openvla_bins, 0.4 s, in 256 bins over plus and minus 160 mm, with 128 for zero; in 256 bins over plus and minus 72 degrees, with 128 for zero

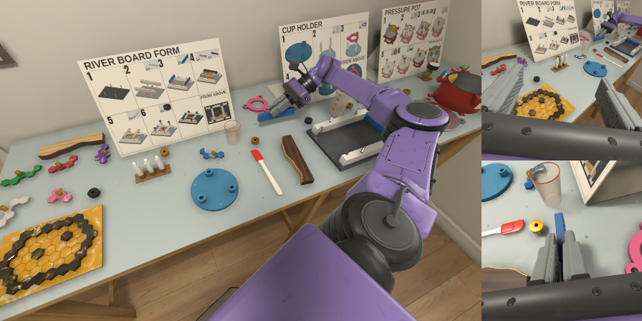R 114 -177 728, -78 56 29, -31 -74 59, 11. L -494 171 184, 42 -57 71, 90 35 -25, 94. Base. Head -40 52. Camera 545, 0 -62 -78

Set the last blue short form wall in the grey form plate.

122 123 116 128 128 129 0 128 128 128 128 128 128 255 128 128 128 128 128
